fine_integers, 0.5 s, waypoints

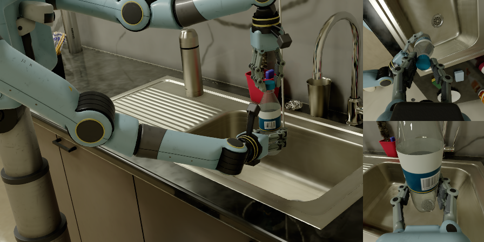R 650 70 100, 50 84 -21, 86 -51 -1, 49. L 644 59 242, 0 -1 -100, 95 30 0, 29. Camera 542 -1125 698, -10 91 -41, 99 5 -11
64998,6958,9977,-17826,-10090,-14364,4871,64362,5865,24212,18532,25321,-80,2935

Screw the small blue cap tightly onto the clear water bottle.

64995,6963,10066,-17785,-10115,-14411,4444,64332,5887,24077,28815,12503,50,1756
